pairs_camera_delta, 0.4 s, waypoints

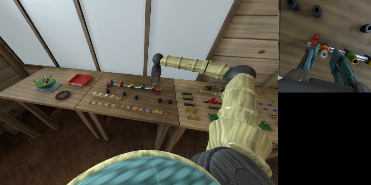R 145 -91 911, 0 72 69, -98 -13 13, 44. Head -22 43. Camera 671, 0 -73 -69

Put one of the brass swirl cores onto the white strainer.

position x=-22 y=-11 z=-28
